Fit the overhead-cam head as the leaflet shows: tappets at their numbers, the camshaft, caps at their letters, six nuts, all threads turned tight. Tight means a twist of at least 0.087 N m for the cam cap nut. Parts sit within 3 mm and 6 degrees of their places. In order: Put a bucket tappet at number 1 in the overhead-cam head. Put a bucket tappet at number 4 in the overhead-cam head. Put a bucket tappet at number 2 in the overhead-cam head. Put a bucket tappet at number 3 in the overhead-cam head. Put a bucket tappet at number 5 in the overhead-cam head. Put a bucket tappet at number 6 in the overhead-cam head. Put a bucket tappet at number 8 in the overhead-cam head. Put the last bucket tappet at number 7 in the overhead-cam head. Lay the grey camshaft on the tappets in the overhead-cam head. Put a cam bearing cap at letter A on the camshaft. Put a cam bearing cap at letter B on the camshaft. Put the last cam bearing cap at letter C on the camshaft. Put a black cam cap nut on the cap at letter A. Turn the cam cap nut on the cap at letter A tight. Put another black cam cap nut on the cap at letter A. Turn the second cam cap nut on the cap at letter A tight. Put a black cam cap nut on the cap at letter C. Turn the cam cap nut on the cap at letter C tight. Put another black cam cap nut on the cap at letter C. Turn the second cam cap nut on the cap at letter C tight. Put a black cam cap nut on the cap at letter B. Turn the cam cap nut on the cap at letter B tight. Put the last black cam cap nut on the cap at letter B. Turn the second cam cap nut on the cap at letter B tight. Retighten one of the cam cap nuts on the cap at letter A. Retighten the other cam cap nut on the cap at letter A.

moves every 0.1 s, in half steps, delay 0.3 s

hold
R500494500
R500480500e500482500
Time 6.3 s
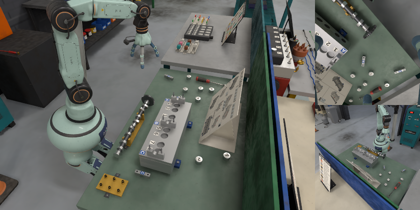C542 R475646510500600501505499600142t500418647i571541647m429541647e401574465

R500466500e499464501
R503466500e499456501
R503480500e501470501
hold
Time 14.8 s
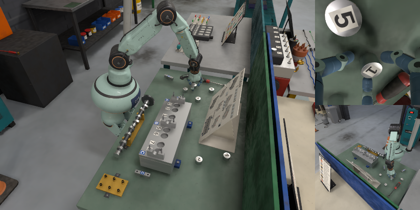C542 R557731561508597524530474592048t500468647i528516646m472516646e506597539

Rt500506500i496498500m504498500
Rt500506500i496498500m504498500
Rt500506500i496498500m504498500
Rt500506500i501500500m499500500
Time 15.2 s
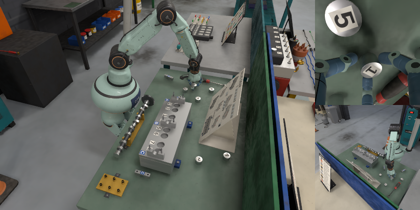C542 R557731561509597524530474592037t500475647i524514646m476514647e506597539

Rt500506500i501501500m499500500
Rt500501499i498499499m502499499
Rt500504498i490495497m509495497
Rt500508495i483490493m516491493
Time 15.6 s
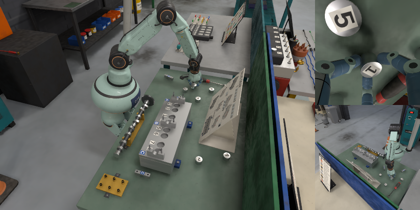C542 R557731561509597524530474592033t500482647i524514647m476513647e506597539

Rt500512494i481489491m519490492
Ri482491491m518492492
hold
Ri482492492
Rm518493492
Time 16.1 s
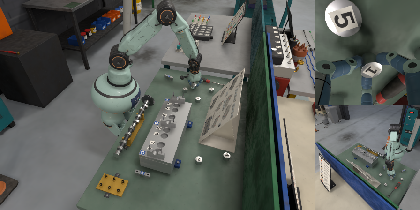C542 R557731561509597524530474592028t500483646i522511646m478511646e506597539

hold
R500496500
R500480497
R496462493
R486448472
R476442449
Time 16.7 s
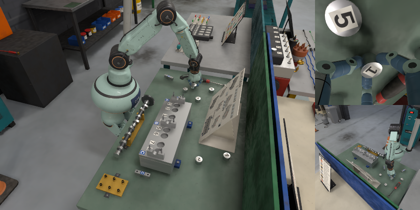C542 R557730561508597524530474592028t500483646i522511646m478512646e505596539

R467440430
R463440420
R462440419
R461438417500500503500
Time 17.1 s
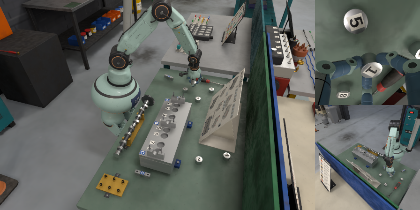C542 R553719553509597525530474592028t500483646i522511646m478512646e495587534

R462440419i482493492m519494492
R461440417
R459440416
R461440417
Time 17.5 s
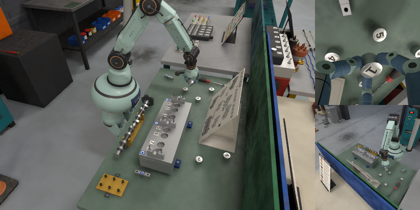C542 R546707538509596525530474592028t500483646i522511646m478512646e485581529

R462440419
R461442417
R461446414
R460452410
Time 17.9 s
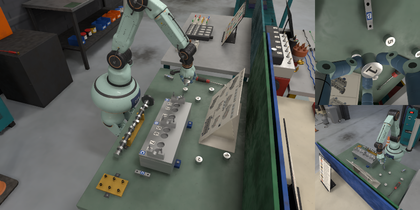C542 R536692518509596525530474592028t500484646i522511646m478512646e470574525

R456466406t500510496i481494492
R456482406
R459500413
R466516426
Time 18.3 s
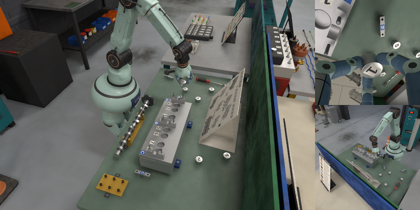C542 R528681499509596525530474592028t500484646i522512646m478512646e464572524

R480532454
R491538478
R497526494
hold
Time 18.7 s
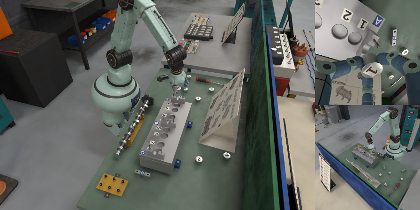C542 R520682482508596525530474592028t500484646i522512646m478512646e466574517

R500500500
hold
R501498499
R506486495
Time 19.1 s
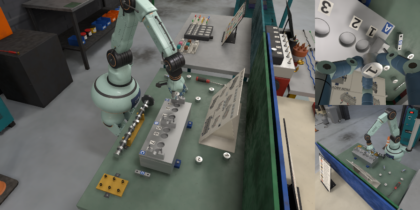C542 R519687480508597524530474592028t500484646i522512646m478512646e467574516

R515468489
R525446483
R532430476
R532432476
R528444480t501509496i480494492m519494492
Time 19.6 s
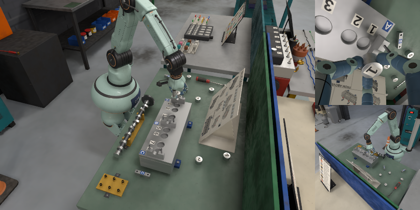C542 R521682479508597524530474592028t500484646i522512646m478512646e466574516

R516474488501502499500
R504504499
R490536509
R479562516
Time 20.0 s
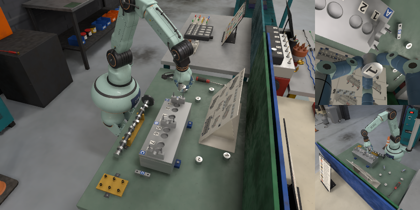C542 R528669474508597524530475592028t500484646i522512647m478513646e467574516

R472578520
R471584521
R475580520500502500500
R484568512
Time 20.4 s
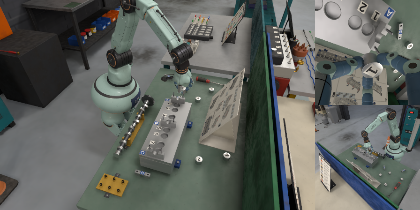C542 R525678476509597525531474591028t500484646i522513647m478513646e468575515

R491556508t501508496i480493491
R497542503
R500520500
R500506500
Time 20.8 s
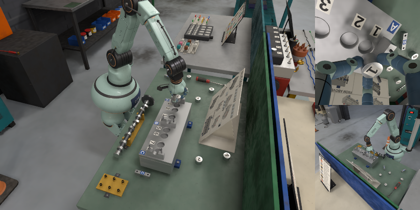C542 R520695480509596525532474591028t500484646i522513647m478513646e471578511

hold
hold
R500506503499500501500
R501514507496500501500t501507497
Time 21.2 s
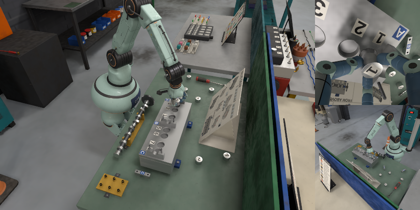C542 R520699480509597525532474591028t500484646i522513647m478513646e472578510

R501518507
R500514503499500501500
R499512499
R500512497t501506497i485495493m515495494
R500508500t500502499i494498498m505498498
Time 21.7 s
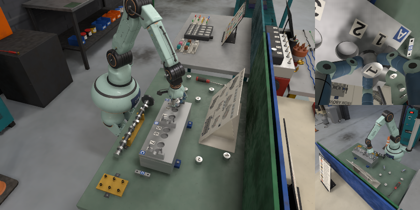C542 R520702481508597523532476592028t500484646i522512647m478513646e474579510

Rt500499500i501500500m499500500
Rt500497500i503501500m498502500
Rt500495500i504503500m496503500
Rt500488500i505504500m495504500
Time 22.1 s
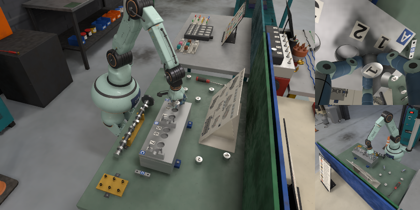C542 R520704481508597523532476592029t500484646i522513646m478513646e475580509

Rt500491500i502502500m497502500
Ri499500500m501499500
Ri498499500
Ri498499500
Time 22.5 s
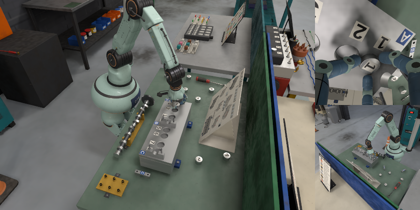C542 R520704481508597523532476592042t500475646i527515647m473516647e475580509

hold
Rt500499501
hold
R500496500
R497482497
R492462494
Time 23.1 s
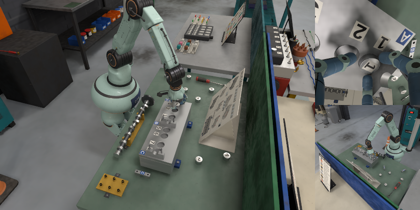C542 R520704481508597523532476592042t500471647i525515647m475515647e475580509

R475446490
R458434489t500497500i503502500m497502500
R461428492
R479432500499502501500
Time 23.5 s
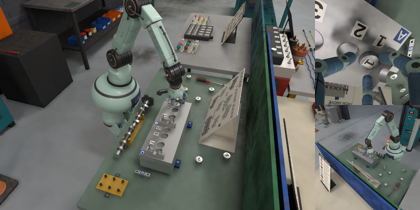C542 R519698480508597523532476592042t500471647i525514647m475515647e470577512

R516454521494508505500
R549478542490516507500
R569494559485524508500
R580498568483528508500
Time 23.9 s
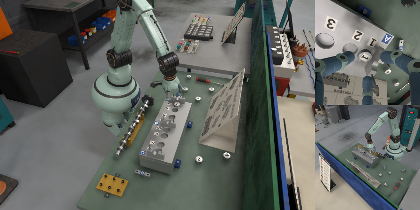C542 R513684479508597521534477591048t500468647i528516647m472516647e462572520

R587498573480528505500
R587500573481530503500
R587500570483532502500
R587502567482532500500
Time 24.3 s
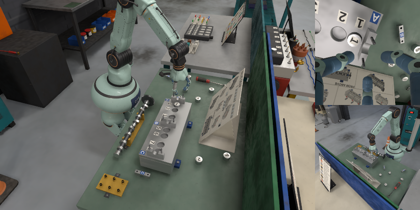C542 R528682492505600508551490586049t500468647i528516647m472516647e464572526

R587502567480530499500
R587504567480530499500
R587514564479532497500
R582528558480530496500
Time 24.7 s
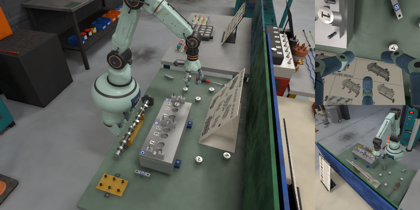C542 R546682507503600493569503573049t500468647i528516647m472516647e474575529

R564558547486522496500
R542586532490514495500
R519604515495508497500
R501606504
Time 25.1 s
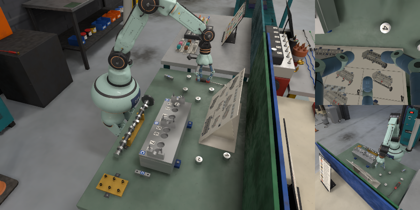C542 R562685519501598479582512556049t500468647i528516647m472516647e487581533

R481604506
R464594511
R460570515
R465542512
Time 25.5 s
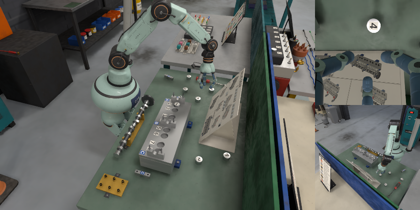C542 R568708523500597474586514550049t500468647i528516647m472516647e502593536

R480520507
R493506501
hold
hold
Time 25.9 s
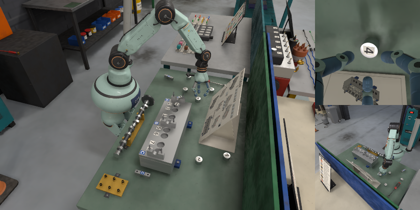C542 R560722526500597474586513550049t500468647i528516647m472516647e504595537

hold
R499510501
R498522504
R498532504
R498534504
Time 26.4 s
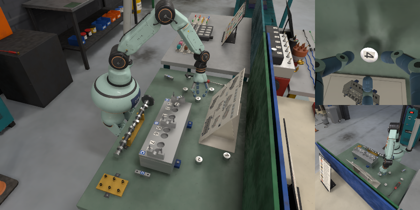C542 R560722526501597474586513550049t500468647i528516647m472516647e504596537

R499530501
R499524501
R500512500
R500504500
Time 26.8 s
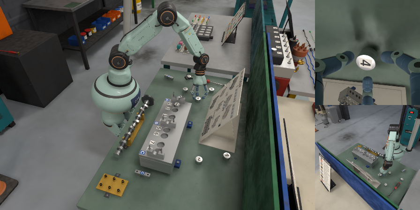C542 R560729527500597474586513550049t500468647i528516647m472516647e508600538

hold
Rt500506500i496497500m504497500
hold
Rt500506500i496497500m504497500
Rt500506500i495498500m505497500
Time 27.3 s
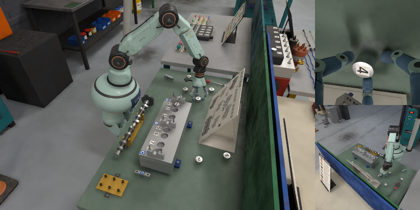C542 R559731527501597474586513550049t500468647i528516647m472516647e508601538

Rt500506500i495498500m505498500
Rt500501500i495498500m501500500
Rt500500499i496497500m500500499
Ri496497500
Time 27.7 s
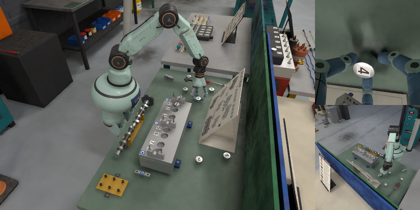C542 R559731527501597474586513550036t500475647i523513647m476514647e508601538

Ri496497500
Ri495497500
Rt500504499i496498498m504497499
Rt500509497i492496495m510494496
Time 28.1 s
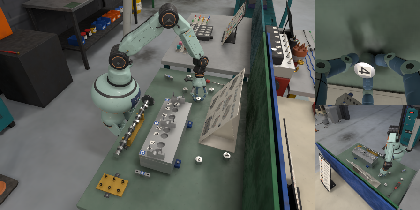C542 R559731527501597474586513550033t500475647i518511647m476515647e508601538

Rt500513495i488493492m515491493
Rt500510496i490494495m513492495
Rm512492495
hold
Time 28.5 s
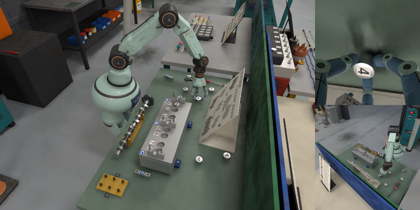C542 R559731527501597474586513550031t500476647i516509646m476514646e508601538

Ri490495495m511492495
hold
hold
R500480497
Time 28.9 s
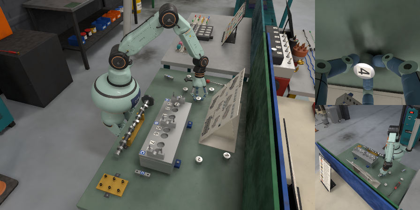C542 R559731527501597474586513550029t500477646i516509646m477514646e509601538

R498460491
R493442471500504500500
R486434448500506500500
R482430432500508500500t500510496i488494494m512490494
R482428423501510501500t500511495i487493493m514489493
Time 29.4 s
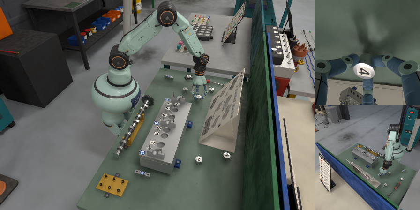C542 R559723524500597474586513549029t500477646i516509646m477514646e504596536

R479426417501510501500t500513495i485493492m516489493
R479426417499510501500
R476428419499510501500
R473432416499510501500
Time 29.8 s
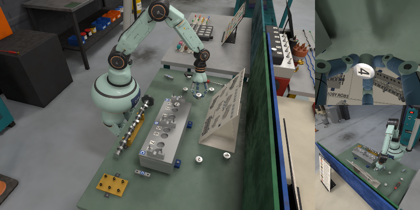C542 R555708508499597475589512544029t500477646i515509646m477514646e494587529

R462440413500512500500
R452452414500512500500
R439464415499512501500
R429476418499512501500
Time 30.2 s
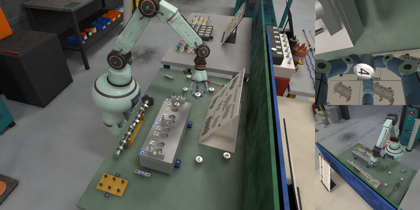C542 R549694490497597476592512536029t500477646i515509646m477514646e484581524

R422490422499512501500
R416504427499512501500
R415510429499512501500
R416512433499512501500
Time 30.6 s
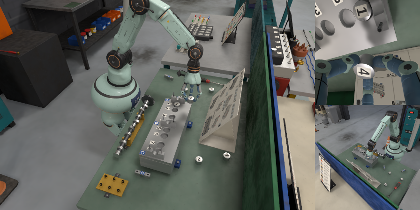C542 R534688472495597476595512528029t500477646i515509646m477514646e475577520

R422520441499510501500
R436530450499508501500
R461538468
R482540486499502501500
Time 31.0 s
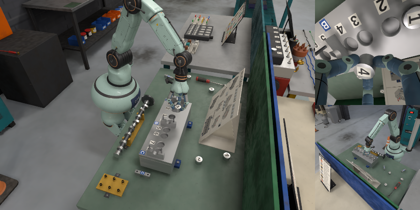C542 R518690458493597476597512521029t500477646i515509646m477514646e471576517

R496526498
R499508501t499508497i491495496m511491495
hold
R500500500
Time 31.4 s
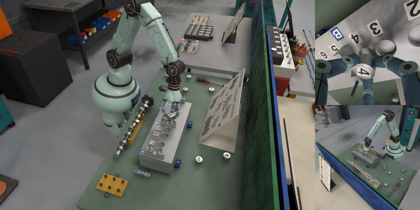C542 R511699452491597476598513518029t500477646i515509646m477514646e472578512

hold
Ri491495496m512491495
R500504497
R497512494501500499500
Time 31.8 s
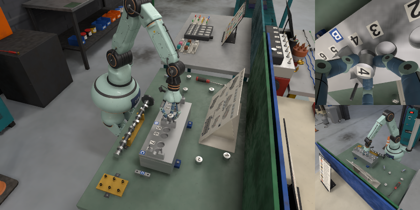C542 R511699453491597476597513518029t500477646i515509646m477514646e472578512

R498516491504500499500
R497516494
R499514499
R500514500
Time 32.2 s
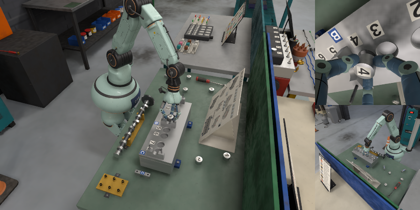C542 R510700452492597477598513518029t500477646i515509646m477514646e473578511

R500510500t500504498i496498498m506495498
Rt500501500i501500500m501500500
Rt500498500i502501500m498501500
R501500501t500496500i504502500m497502500
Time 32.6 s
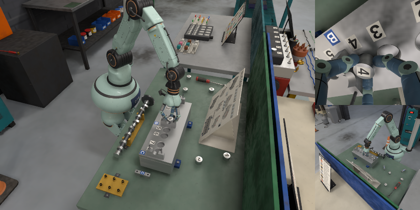C542 R510704451492597478598513518030t500476647i515509646m477514646e475580509

Rt500496500i504503500m497502500
R500500500m498501500
Ri506504501m501499500
hold
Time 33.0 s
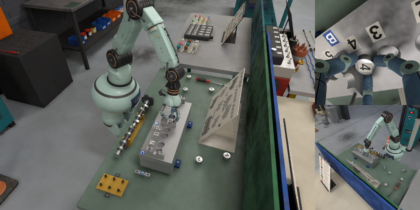C542 R510704451492597478598512518035t500473647i518510646m475515647e475580509

Ri504502500
hold
hold
R503480503i501500500
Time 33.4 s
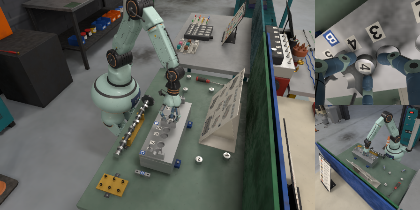C542 R510704451492597478598512518041t500471647i524514647m475515647e475580509

R510460505
R528442510
R543428509t500498500i502501500m498501500
R539412508
R527398503
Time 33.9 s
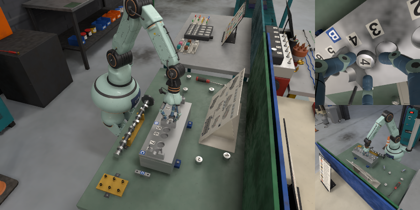C542 R512698452492597478598512518041t500471647i525514646m475515647e472578512

R513392499
R507392493501496501500
R511412479504486502500
R517436466507476505500
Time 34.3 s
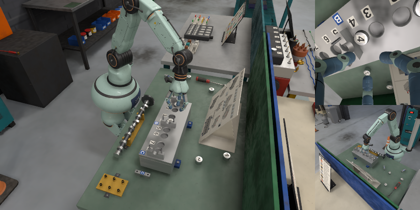C542 R519678454492597478598512518045t500470647i526515646m473516647e467574519

R521466454510470505500
R524488449510466505500
R524500446510464505500
R523502447508462503500
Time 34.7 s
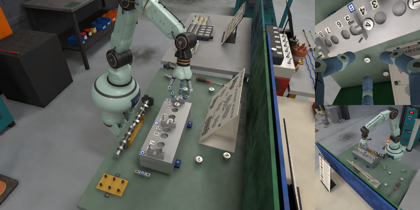C542 R522660449493598480594513531046t500469647i527515646m473516647e467574517

R523502447508462503500
R524500449510462502500
R526502448508464500500
R526502448508464500500
